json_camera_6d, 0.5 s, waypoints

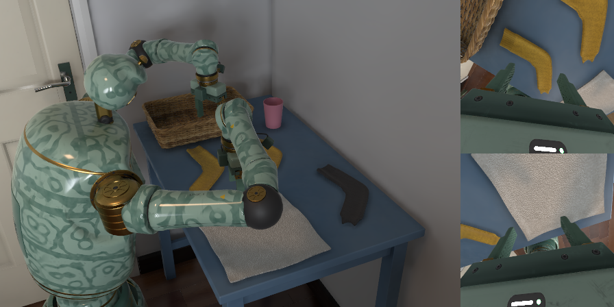R 17 87 1338, 4 86 51, 20 49 -85, 85. L -62 -118 1608, 6 85 53, 76 31 -58, 82. Base. Camera 1707, -5 -85 -52
{"right": {"position": [0.017, 0.087, 1.338], "rotation": [0.978, -0.137, 0.156, 0.204, 0.494, -0.845], "gripper": 0.085}, "left": {"position": [-0.062, -0.118, 1.608], "rotation": [0.653, -0.435, 0.620, 0.755, 0.309, -0.578], "gripper": 0.082}, "base": [0.000, 0.000, 0.000]}

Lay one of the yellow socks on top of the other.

{"right": {"position": [0.061, 0.051, 1.461], "rotation": [0.997, -0.002, -0.082, -0.069, 0.517, -0.853], "gripper": 0.055}, "left": {"position": [0.007, -0.116, 1.696], "rotation": [-0.021, -0.568, 0.823, 0.999, -0.053, -0.012], "gripper": 0.047}, "base": [0.000, 0.000, 0.000]}
